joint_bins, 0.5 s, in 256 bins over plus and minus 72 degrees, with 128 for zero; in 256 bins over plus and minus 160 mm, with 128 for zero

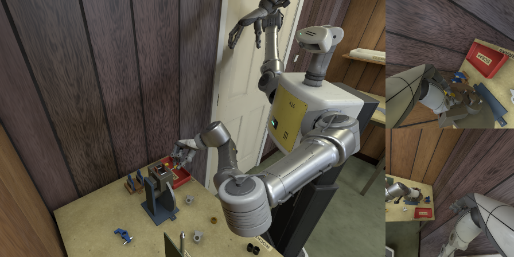R joints 29 131 36 117 -47 91 -129, 258 -219 653, 0 0 -100, 100 0 0, 104, tips 9 -10 133, 25 112 135, 7 113 135, -11 113 131. L joints 74 46 -90 133 19 -79 48, 569 49 223, 47 33 -82, -58 82 0, 0, tips 17 -42 133, 17 -64 135, 7 -49 68, -11 -47 60. Torso joints 782. Base. Camera 589 696 817, -10 -84 -53, -99 10 3

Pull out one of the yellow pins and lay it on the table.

127 129 128 128 128 127 128 255 128 128 128 128 128 128 128 128 128 128 128 128 129 126 127 130 128 124 131 0 128 128 128 129 129 127 128 128 128 128 128 128 128 128 128 128
